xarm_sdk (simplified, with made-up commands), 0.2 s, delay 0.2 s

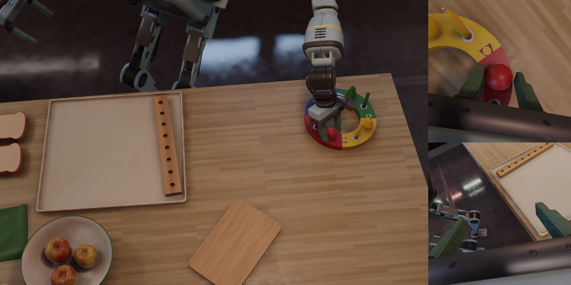R 441 -169 243, -11 82 -56, 99 15 2, 110. L 309 767 50, 16 34 -93, 90 -43 0, 49. Base. Camera 1291 867 1464, -48 -25 -84, -43 90 -2
right.set_servo_cartesian([440.5, -169.0, 243.1, 178.0, -56.0, 100.3])
right.set_gripper_position(850)
left.set_servo_cartesian([309.1, 767.1, 50.1, -179.9, -22.2, 64.2])
left.set_gripper_position(378)
base.move(0.0, 0.0, 0.0)

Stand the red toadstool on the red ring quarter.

right.set_servo_cartesian([440.5, -169.1, 243.3, 178.0, -56.0, 100.3])
left.set_servo_cartesian([309.0, 767.2, 54.0, -180.0, -22.2, 64.3])
left.set_gripper_position(391)
base.move(-0.1, 0.1, 0.0)
